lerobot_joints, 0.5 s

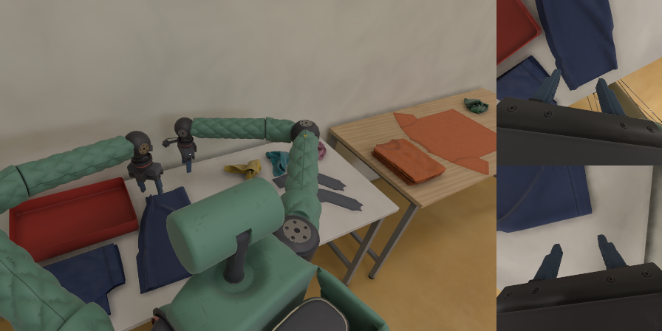R joints 94 59 -99 102 90 -83 -29, 785 -380 992, 0 0 -100, 95 -31 0, 60. L joints 104 20 -97 108 108 -79 27, 634 -122 1110, -11 -8 -99, -84 -52 13, 60. Torso joints 700. Base. Camera -188 267 1990, 51 -57 -65, -69 -72 9
{"right_j1.pos": 93.9, "right_j2.pos": 58.7, "right_j3.pos": -99.3, "right_j4.pos": 101.6, "right_j5.pos": 90.2, "right_j6.pos": -83.3, "right_j7.pos": -29.3, "right_grip.pos": 54, "left_j1.pos": 104.2, "left_j2.pos": 20.0, "left_j3.pos": -97.5, "left_j4.pos": 108.2, "left_j5.pos": 107.7, "left_j6.pos": -79.1, "left_j7.pos": 27.4, "left_grip.pos": 55, "t1.pos": 699.8, "forward.pos": 0.0, "left.pos": 0.0, "turn_left.pos": 0.0}

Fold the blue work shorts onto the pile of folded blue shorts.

{"right_j1.pos": 92.8, "right_j2.pos": 57.9, "right_j3.pos": -100.0, "right_j4.pos": 100.8, "right_j5.pos": 89.5, "right_j6.pos": -81.8, "right_j7.pos": -29.1, "right_grip.pos": 54, "left_j1.pos": 99.0, "left_j2.pos": 13.7, "left_j3.pos": -99.5, "left_j4.pos": 95.2, "left_j5.pos": 101.4, "left_j6.pos": -80.2, "left_j7.pos": 0.5, "left_grip.pos": 55, "t1.pos": 699.6, "forward.pos": 0.0, "left.pos": 0.0, "turn_left.pos": 0.0}
